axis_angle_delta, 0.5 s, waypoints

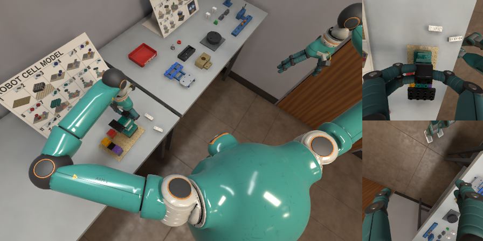R 333 -383 344, 1 0 -100, 40 92 0, 126, tips 0 -75 146, 12 74 147, -12 74 147. L 423 314 149, 0 -2 -100, -77 -64 1, 25, tips 0 23 129, 12 -19 130, -12 -19 130. Base. Camera 26 295 875, 38 -24 -89, -32 -94 12

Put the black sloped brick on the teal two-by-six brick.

right position: 0.0 0.0 0.0
left position: 0.1 -0.2 -0.2; rotation: -0.21 -0.93 -0.29 0.1; gripper: 1.1; thumb: 0.0 -1.9 -1.0; index: 0.0 1.7 -0.8; middle: 0.0 1.6 -0.7
base: 0.0 0.0 0.0
